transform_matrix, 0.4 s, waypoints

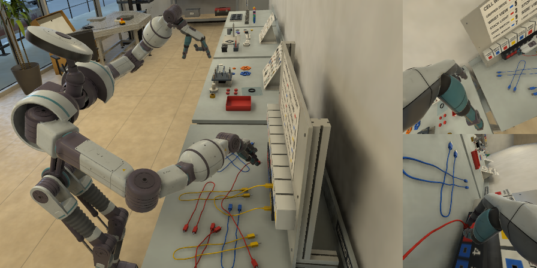R 868 101 928, 64 4 -77, 1 100 6, 1, tips 24 43 153, 26 72 154, 9 56 79. L 539 549 1310, 0 0 -100, -100 0 0, 85, tips 21 14 152, 22 -129 153, 8 -54 93. Base. Camera 836 -1181 1830, -15 85 -50, 99 14 -6
right matrix: -0.770 0.005 0.638 0.868 0.041 0.998 0.042 0.101 -0.636 0.059 -0.769 0.928; gripper: 0.001; thumb: 0.024 0.043 0.153; index: 0.026 0.072 0.154; middle: 0.009 0.056 0.079
left matrix: 0.000 -1.000 0.002 0.539 -1.000 0.000 0.000 0.549 0.000 -0.002 -1.000 1.310; gripper: 0.085; thumb: 0.021 0.014 0.152; index: 0.022 -0.129 0.153; middle: 0.008 -0.054 0.093
base: 0.000 0.000 0.000

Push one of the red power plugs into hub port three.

right matrix: -0.767 0.006 0.642 0.881 0.044 0.998 0.043 0.102 -0.641 0.062 -0.765 0.910; gripper: 0.000; thumb: 0.027 0.063 0.145; index: 0.028 0.052 0.146; middle: 0.009 0.055 0.079
left matrix: 0.001 -1.000 0.000 0.538 -1.000 -0.001 0.000 0.549 0.000 0.000 -1.000 1.311
